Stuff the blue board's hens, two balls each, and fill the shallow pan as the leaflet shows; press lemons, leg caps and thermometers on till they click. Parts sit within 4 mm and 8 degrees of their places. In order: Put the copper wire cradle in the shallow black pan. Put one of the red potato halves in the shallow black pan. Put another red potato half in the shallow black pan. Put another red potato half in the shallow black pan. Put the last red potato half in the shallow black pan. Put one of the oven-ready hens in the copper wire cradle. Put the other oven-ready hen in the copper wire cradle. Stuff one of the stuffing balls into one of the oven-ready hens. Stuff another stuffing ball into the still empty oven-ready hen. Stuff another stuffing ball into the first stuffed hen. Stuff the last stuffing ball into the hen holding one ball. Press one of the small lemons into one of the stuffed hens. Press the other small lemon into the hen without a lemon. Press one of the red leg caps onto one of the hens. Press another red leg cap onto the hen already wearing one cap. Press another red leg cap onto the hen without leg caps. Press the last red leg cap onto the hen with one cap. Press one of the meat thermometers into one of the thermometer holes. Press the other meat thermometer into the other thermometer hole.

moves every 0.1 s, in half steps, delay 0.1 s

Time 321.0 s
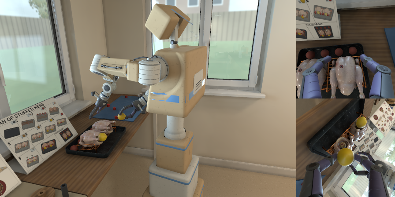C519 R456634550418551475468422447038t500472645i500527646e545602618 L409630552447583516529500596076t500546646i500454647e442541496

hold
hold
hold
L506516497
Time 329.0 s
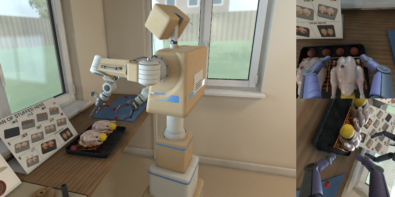C519 R449638566421560484441420490049t500467646i500532647e547600620 L409630551446583514525500597076t500547646i500454646e443542496

R480500564464542478500t500502500i500497500
R478500563464542478500i500499500
R478500563464544478500t500502500i500497500
R480500564464544478500i500498500
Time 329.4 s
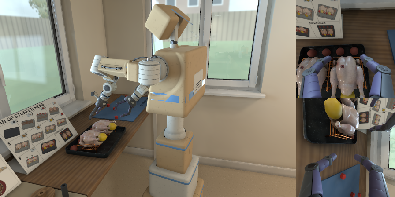C519 R445639581428568491433433531044t500469646i500529646e544600619 L409630551446583514525500597076t500547646i500454646e443542496

R480498564464542478500t500502500i500497500
R480498564464542475500
R480500564465542476500t500502500i500497500
R477500565465544476500i500501500e447472500
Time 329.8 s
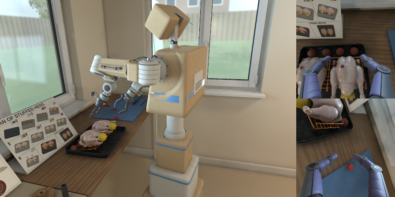C519 R440639596437578492440458568039t500471646i500526646e537598617 L409630551446583514525500597076t500547646i500454646e443542496

R478500563464542478500
R479498562466540479500
R484498557471536479500
R488496546475532484500
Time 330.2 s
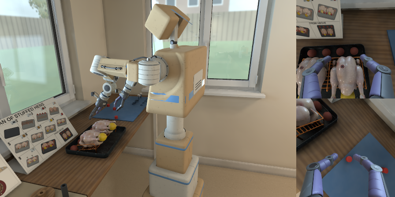C519 R436640610448585488459488591039t500472646i500528646e526591618 L409630551446583514525500597076t500547646i500454646e443542496

R489496535480526487500
R494496524489516491500
R499496511496508495500
hold
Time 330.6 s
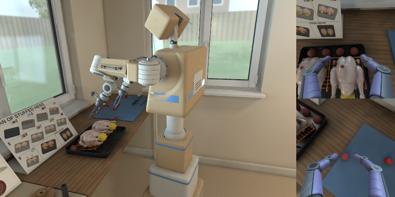C519 R434640616452587485471501596039t500472646i500528646e521585619 L409630551446583514525500597076t500547646i500454646e443542496

R502496497502500501500
hold
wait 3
R503496495 L503498495
hold
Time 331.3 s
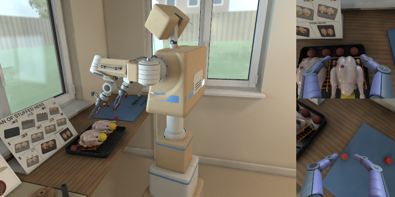C519 R434640616452586486471500596039t500472646i500528646e521586618 L409630551446583514525500597076t500547646i500454646e443542496

hold
L500496496
hold
R502498497
R502514497
R502536497
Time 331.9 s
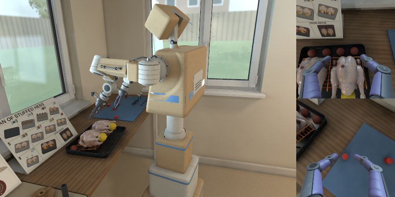C519 R434641616452586486471500596039t500472646i500528646e522586618 L409630550446583514525500597076t500547646i500454646e443542496

R501554498
R501566498
R502562497
R502552497
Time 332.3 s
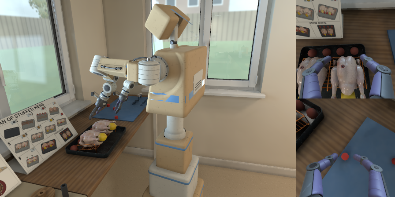C519 R434654616452587485471500596039t500472646i500528646e522589616 L409630550446583514525500597076t500547646i500454646e443542496

R502540497
R502526497
R504512497
R504500497
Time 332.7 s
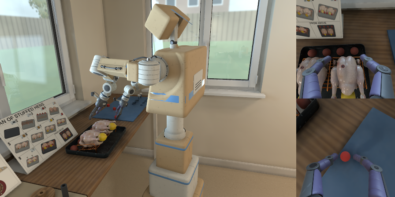C519 R433663616452587486471500596039t500472646i500528646e521589614 L409630550446583514525500597076t500547646i500454646e443542496

hold
Rt500505500i500495500
Rt500511500i500489500
Rt500511500i500489500
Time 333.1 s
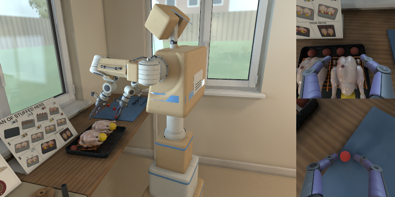C519 R434663616452587486471500596035t500474646i500526646e521590614 L409630550446583514525500597076t500547646i500454646e443542496

Rt500502499i500496499
Rt500507497i500489496
Rt500509497i500486495
Rt500507498i500490497
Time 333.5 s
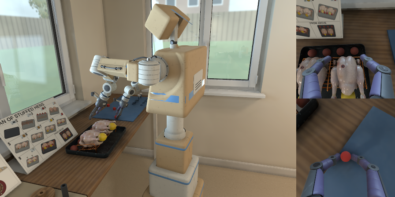C519 R434663616452587486471500596021t500481645i500518645e521590614 L409630550446583514525500597076t500547646i500454646e443542496

hold
hold
Rt500507498
R502492497 L500498496500498500500
R502476497 L493498487500494500500
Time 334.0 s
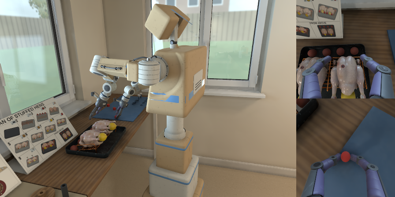C519 R433662616452587486471500596018t500482645i500517645e521590614 L409630550446583513524500597076t500547646i500454646e443542496

R504456497 L485498473500490500500
R504436493500498500500 L476496461502486501500
R504422484501494503500t500508497i500488496 L472496457502484501500
R507418463509484509500t500509497i500486495 L475498463500486500500
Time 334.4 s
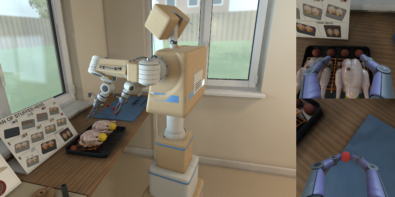C519 R434650615451586485470499595018t500483645i500517645e523590616 L404630543445583509514499599076t500547646i500454646e440542493

R510422437515474515500t500511496i500483494e518510505 L483498472500490500500
R515432416518464521500t500513495i500481493 L492496482
R517448404520458525500t500514494i500480491
R515466396522454526500t500515494i500479491
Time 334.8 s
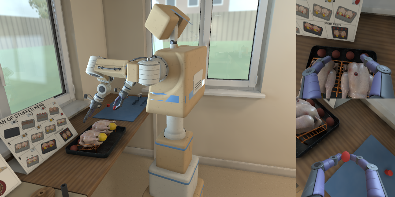C519 R436636598442580484449480584015t500484645i500515645e529594616 L401630540445583506510499599076t500547646i500454646e439542491

R515484396524454527500t500516494i500478491 L503498499
R516492394523452529500t500515494
R516494394523452529500
R515496399523454529500
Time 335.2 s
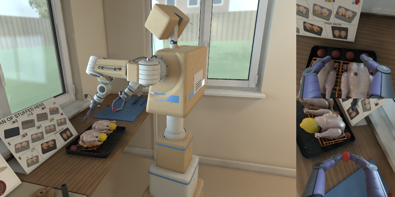C519 R439633576433571476431454556013t500485645i500515646e535601612 L401630540445583506510499599076t500547646i500454646e439542491

R516500397523454529500t500512495i500481492
R515502399523454529500t500511496i500483493
R514504400523456529500t500510496i500484493
R513504402523456529500t500509496i500485494
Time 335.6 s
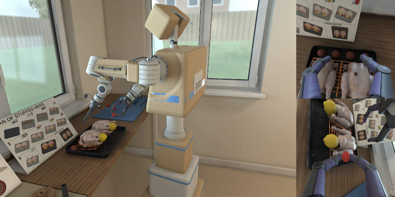C519 R441634553430562464430432521014t500484645i500515646e538605608 L401630540445583506510499599076t500547646i500454646e439542491

R512504413520460525500i500486494
R511504435514470519500t500509497i500487495
R508500457508480514500t500508497i500489496
R506500476505488507500i500490496
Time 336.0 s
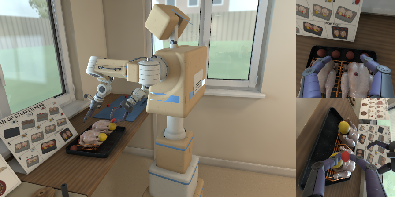C519 R443635538431556455439421497015t500483645i500515646e537606604 L401631540445583506510499599076t500547646i500454646e439542491

Rt500504499i500495499
Ri500495498
Ri500494498
hold
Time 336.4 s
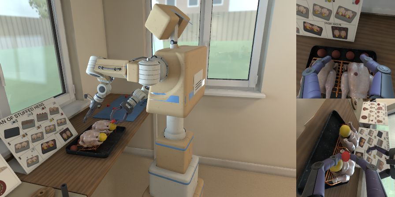C519 R443635537431555454440421495018t500483646i500517646e537606604 L401631540445583506510499599076t500547646i500454646e439542491

hold
R500498500
L503496499
hold
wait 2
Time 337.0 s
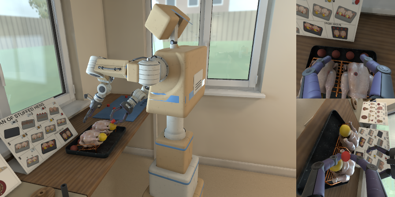C519 R443635537431556454439421495018t500482646i500517646e537606604 L401630540445583506510499599076t500547646i500454646e439542491

B499503499
B495512494
B491523487
B487533481
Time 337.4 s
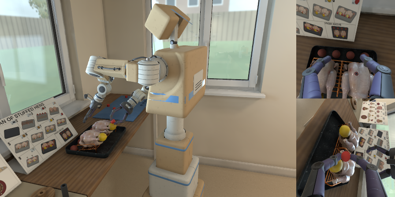C519 R443635534430555455439421497018t500482646i500517646e538606599 L402630538445583507512500599076t500547646i500454646e438542487

B483542477
B481548474
L501498498 B481551472
B481551472
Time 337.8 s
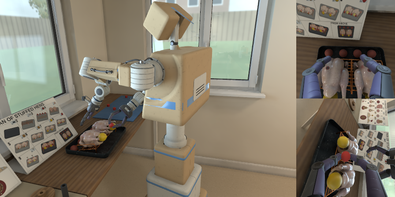C519 R443635519427555461439421501018t500482646i500517646e542606577 L401630526445583512520499598076t500547646i500454646e434542474

B482546475
B485538480
B488529484
B492519489
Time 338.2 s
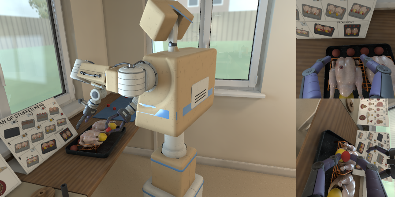C519 R441635507424556466439421505018t500482646i500517646e545606558 L400631516446583515526499597076t500547646i500454646e430542463

hold
hold
hold
hold
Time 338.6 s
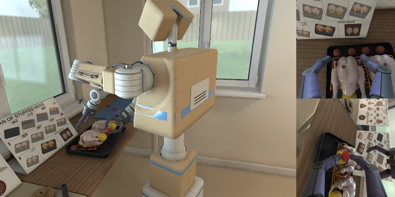C519 R441636507424555466439421506018t500482646i500517646e545606556 L400631516447583515527499596076t500547646i500454646e429542461

hold
R502496497
Re494494506
hold
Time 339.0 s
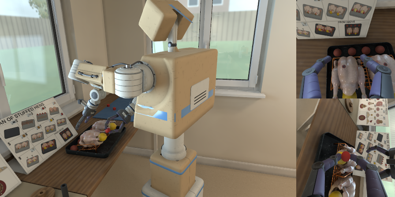C519 R441635506424556466440421505018t500482646i500517646e545605557 L400630516446583515527499596076t500547646i500454646e429542461

hold
hold
L508516498
L514536496i500502501
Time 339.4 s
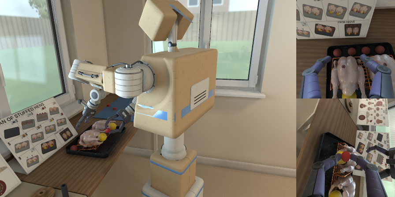C519 R441635506424556466440421505018t500482646i500517646e545605557 L401632516447583515527499596076t500547646i500454646e430543462

L516550495500502500500t500496499i500507500
L518556496t500497499i500503500
L518546496t500493499i500511499
L514530496t500499500i500499500
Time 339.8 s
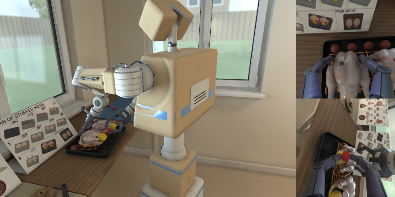C519 R441635506424556466439421505018t500482646i500517646e545605557 L404644516447583516527500596067t500543645i500459646e432551463

R501496498 L509514496
Lt500501501
Li500497501
L502500497t500494500i500507500
Lt500481497i500526495
Lt500469493i500543487
